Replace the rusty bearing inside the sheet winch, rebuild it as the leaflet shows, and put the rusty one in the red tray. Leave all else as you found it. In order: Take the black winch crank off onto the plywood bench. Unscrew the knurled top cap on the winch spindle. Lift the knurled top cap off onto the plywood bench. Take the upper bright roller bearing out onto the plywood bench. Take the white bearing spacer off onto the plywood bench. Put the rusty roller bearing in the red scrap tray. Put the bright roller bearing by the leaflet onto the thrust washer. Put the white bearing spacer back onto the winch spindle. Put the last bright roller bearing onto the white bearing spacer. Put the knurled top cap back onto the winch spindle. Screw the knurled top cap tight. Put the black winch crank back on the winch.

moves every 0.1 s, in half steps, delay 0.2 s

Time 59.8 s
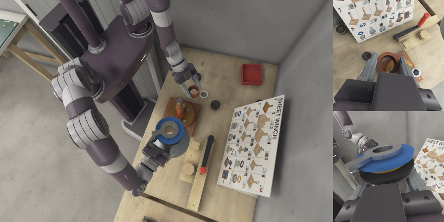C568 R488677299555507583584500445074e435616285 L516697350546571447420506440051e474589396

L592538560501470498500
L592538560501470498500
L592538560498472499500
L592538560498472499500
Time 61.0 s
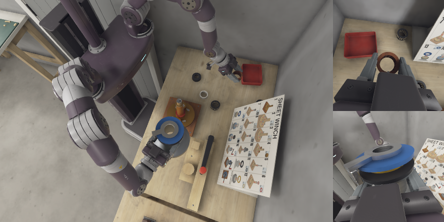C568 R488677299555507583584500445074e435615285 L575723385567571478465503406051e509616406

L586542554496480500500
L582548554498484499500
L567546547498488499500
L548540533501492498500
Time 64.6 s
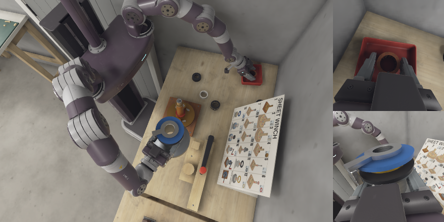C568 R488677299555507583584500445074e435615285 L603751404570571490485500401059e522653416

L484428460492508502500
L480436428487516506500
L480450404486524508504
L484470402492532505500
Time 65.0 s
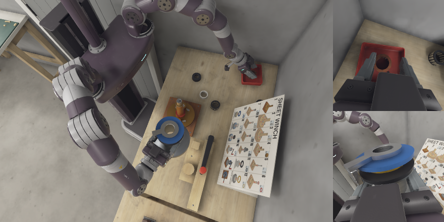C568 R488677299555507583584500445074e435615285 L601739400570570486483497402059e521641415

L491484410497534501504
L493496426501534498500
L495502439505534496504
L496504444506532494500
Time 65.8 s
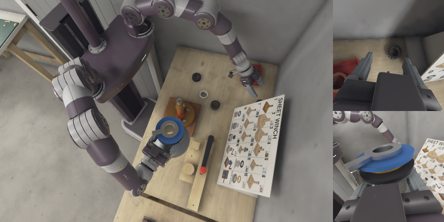C568 R488677299555507583584500445074e435615285 L599733367557571458443497418074e523638404

hold
L496496502
hold
L496498502
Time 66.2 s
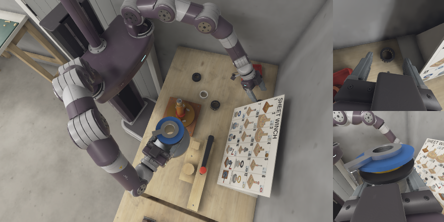C568 R488677299555507583584500445074e435615285 L599734361553571453434500425074e524641403

hold
hold
L495496501
hold
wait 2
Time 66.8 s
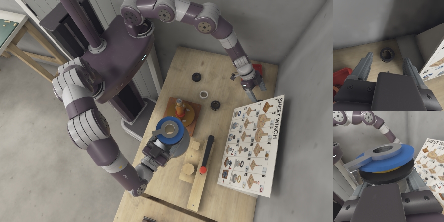C568 R488677299555507583584500445074e435615285 L599734361553571453434500425074e524641403

R498494503 L497500505
R498504503e502512501 L495510504e501516498
R498520503e502530501 L496526502e501532498
R498534503503500499500e500542500 L496538502e501546498
R499534502e501544498 L496540502e500546500
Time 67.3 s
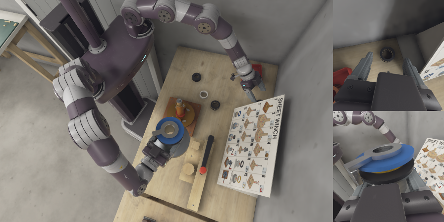C568 R488679299555507583584500445074e435616285 L599736361553571453434500425074e524642403

R497526501e500534500 L498530503e501538498
R496510502e500522500 L496514502
hold
L496496502
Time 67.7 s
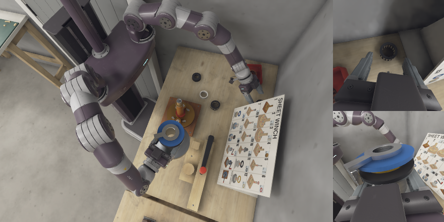C568 R489687299555507583584500445074e435625285 L599744361553571453434500425074e524650403

hold
hold
L506510494
L516520484
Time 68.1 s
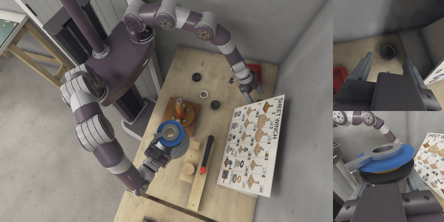C568 R488687299555506583584500445074e435626285 L599743361553571453434500425074e524651403

L524528479500502500500
L527528479
L521526480
L516520484
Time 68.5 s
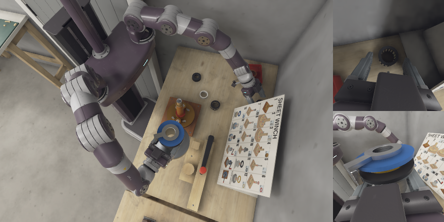C568 R488687299555507583584500445074e435626285 L603748357552571453433500425074e525658401

L509510493
hold
hold
L496496502
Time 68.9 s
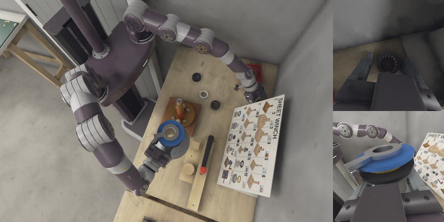C568 R488687299555506583584500445074e435626285 L607752354553571453433500425074e523670400

L496496502500500500460
L495496504500500500460
L493496503500500500460
L493496503500500500490
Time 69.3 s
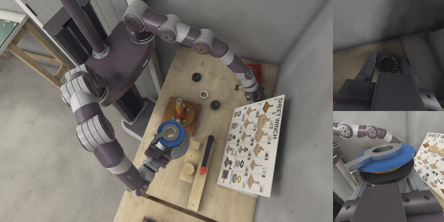C568 R488687299555506583584500445074e435626285 L607752354553571453433500425051e523671400

L493496503500500500490
L495496504500500500490
L494494506
L488482509
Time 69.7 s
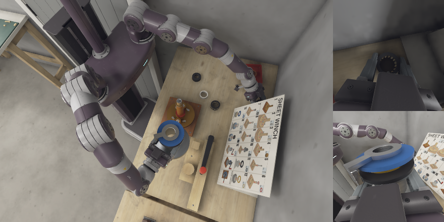C568 R488687299555506583584500445074e435626285 L607752354553571453433500425051e523671400

L481466516498498499500
L466456529
L454454538
L454460538
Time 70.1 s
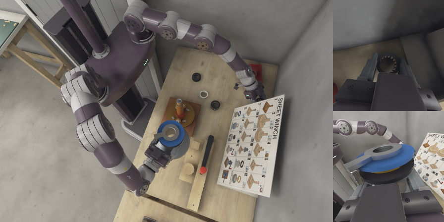C568 R489687299555506583584500445074e435626285 L606748356553570453434500425051e524664400

L461472530
L477486519
hold
hold
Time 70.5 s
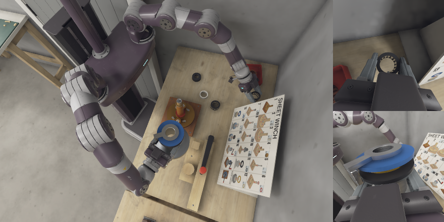C568 R488687299555506583584500445074e435626285 L598742362553571453434500425051e525648403

hold
L496494502
R498482503e502488501 L496484502e499490497
R498464503e502472501 L496470502e501476498
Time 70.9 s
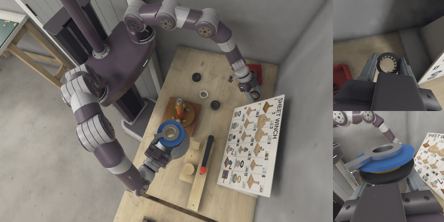C568 R489687299555506583584500445074e435626285 L598742362553571453434500425051e525647403

R498452503e502458501 L496456502e502462497
R495450504e500456500 L495456504e501460498
R496456502e500464500 L496460502e499468497
R498472503e503484499 L496478502
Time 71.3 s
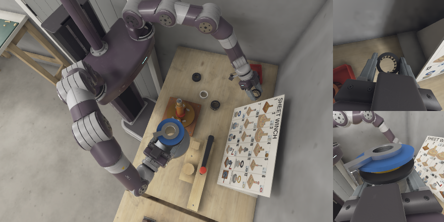C568 R489680299555507583584500445074e435620285 L598735362553571453434500425051e525641403

hold
hold
L496496502
R496492502
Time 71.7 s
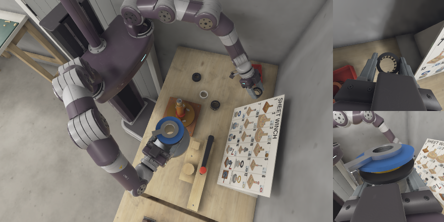C568 R488677299555506583584500445074e435616285 L598732362553571453434500425051e525637403

hold
L486488512497496501500
L472478527496488502500
L454468542494482506500
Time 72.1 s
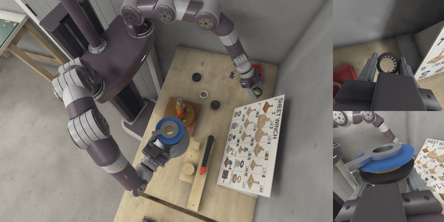C568 R488677299555506583584500445074e435616285 L597732362553571453434500425051e525636403

L440460553492478509500
L425452548490478508500
L410448537493484508500
L401450510498496503500
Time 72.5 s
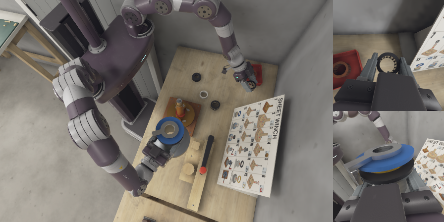C568 R488677299555506583584500445074e435616285 L587725371556571457445493416051e522625405

L397454480503508499500
L395456461505516496500
L395458453506522494500
L396458452506524494500
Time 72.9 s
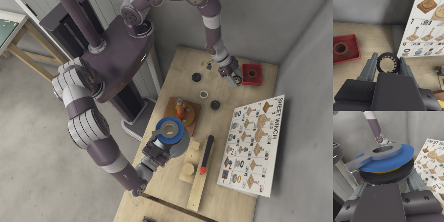C568 R488677299555506583584500445074e435616285 L567715371556571458446492416051e514610404

L398458453503524495500
L396458452503524495500
L395458453505526496500
L396458452505526496500
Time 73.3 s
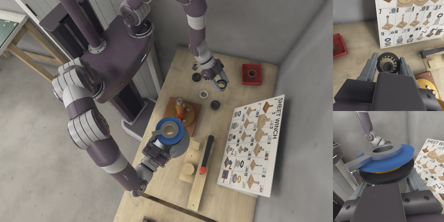C568 R488677299555506583584500445074e435616285 L545706360552570452433498425051e503599397

L396458452504526498500
L396458452502526497500
Re499500502 L393460452502526497500e436464478
L390472457500524500500
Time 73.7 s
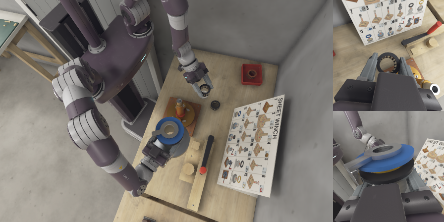C568 R488677299555506583584500445074e435616285 L524698349545571446421503438051e489590391

L390486466497520505500
L407506477496514507500
L434524486497510505500
L463538496498506503500
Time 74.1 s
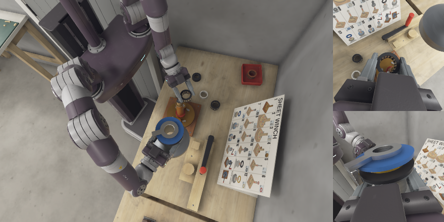C568 R488677299555506583584500445074e435616285 L502693340537571440413503450051e475584387

L485546502
L496534502
hold
hold
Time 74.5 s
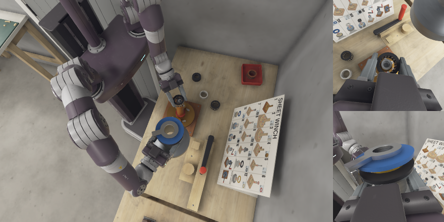C568 R488677299555506583584500445074e435616285 L495702338533571438412501453051e473591379

hold
L497498505
hold
L501500503
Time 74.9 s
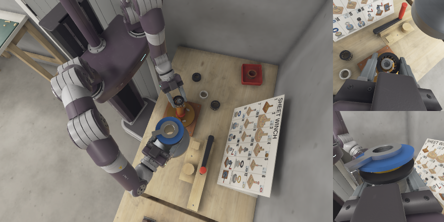C568 R488677299555506583584500445074e435616285 L495703338533571438412501453051e474593378

L503504502
L503508502
L502512504
L500518504
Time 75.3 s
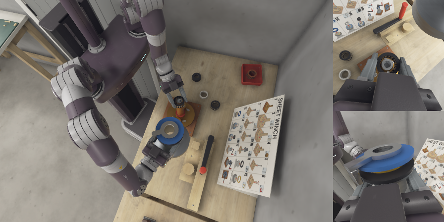C568 R488677299555506583584500445074e435616285 L496704338533571438412501453051e474593378

L497534505
L498554503498500499500
L499572502
L501584503
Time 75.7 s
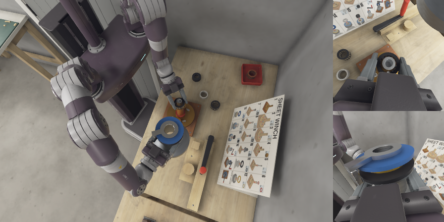C568 R488677299555506583584500445074e435616285 L496710338533571438412501453051e476598375

L498586503
L498578503
L498560503
L499536502
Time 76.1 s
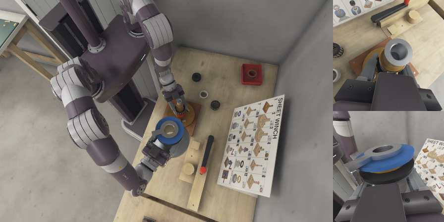C568 R488677299555506583584500445074e435616285 L496728338534570437412501453051e480617367

L499516502
hold
hold
hold
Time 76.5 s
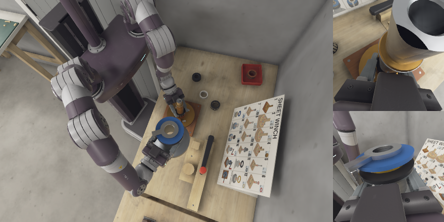C568 R488677299555506583584500445074e435616285 L496735338534570437412501453051e481627365

L499498502500500500500
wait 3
L499498502500500500523
hold
hold
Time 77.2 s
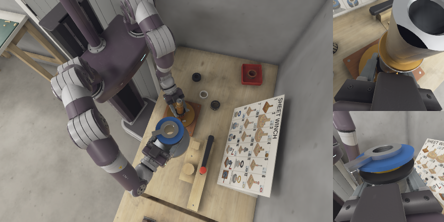C568 R488677299555506583584500445074e435616285 L496735338534570437412501453052e481627365

hold
L499498506
L492492521505500503500
L485482540509500505500
L479470562512498507500
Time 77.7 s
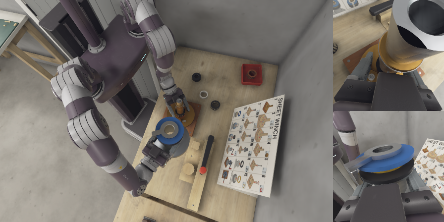C568 R488677299555506583584500445074e435616285 L496735338534570437412500453074e481627365

L478466575512494507500
L503472569509488505500
L533484557503480502500
L563498550498474499500
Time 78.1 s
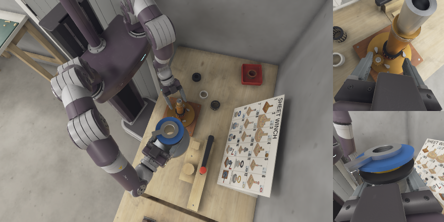C568 R488677299555506583584500445074e435616285 L492729351531577444413500451074e481619368

L582508549495468497500
L583524557494466494500
L574538568494466494503
L559550573494468494500
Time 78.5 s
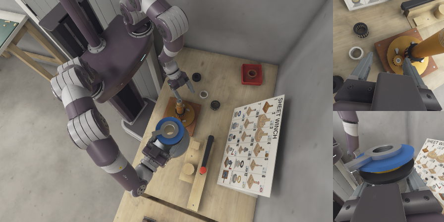C568 R488677299555506583584500445074e435616285 L507730361542576450424499435074e492619376

L548556571495470492500
L537546559497476493500
L525532543498482496500
L512516523499490497500
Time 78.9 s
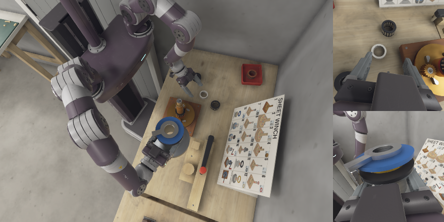C568 R488677299555506583584500445074e435616285 L519741375556572458440499420077e503633385

L503504511
hold
hold
L510508495
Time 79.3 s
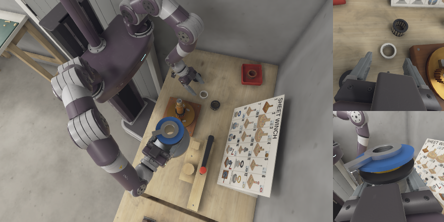C568 R488677299555506583584500445074e435616285 L522744379559571461445500416077e506639389

L523520486
L532528482
L533528480
L529524483
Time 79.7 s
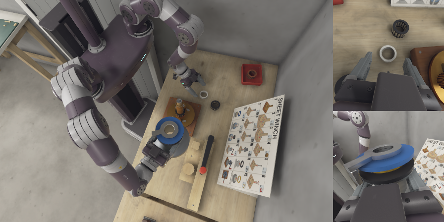C568 R488677299555506583584500445074e435616285 L525747377559571461445500416077e507640389

L521518489
L509510496
L503502499
hold
